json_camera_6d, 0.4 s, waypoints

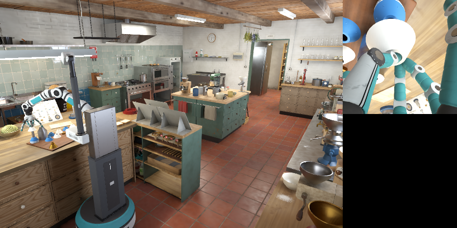R -1446 132 2279, -13 88 46, -60 -44 67, 5, tips 0 -9 146, 89 -29 145, 6 9 146, -6 9 146, -89 -29 144. Base. Camera 975, 0 -96 -30
{"arm": {"position": [-1.446, 0.132, 2.279], "rotation": [-0.793, 0.191, -0.579, -0.596, -0.439, 0.672], "gripper": 0.005, "thumb": [0.000, -0.009, 0.146], "index": [0.089, -0.029, 0.145], "middle": [0.006, 0.009, 0.146], "ring": [-0.006, 0.009, 0.146], "little": [-0.089, -0.029, 0.144]}, "base": [0.000, 0.000, 0.000]}

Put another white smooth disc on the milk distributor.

{"arm": {"position": [-1.447, 0.159, 2.287], "rotation": [-0.792, 0.187, -0.581, -0.596, -0.443, 0.669], "gripper": 0.000, "thumb": [0.000, -0.003, 0.142], "index": [0.090, -0.029, 0.145], "middle": [0.003, 0.004, 0.143], "ring": [-0.001, 0.002, 0.142], "little": [-0.089, -0.029, 0.144]}, "base": [0.000, 0.000, 0.000]}
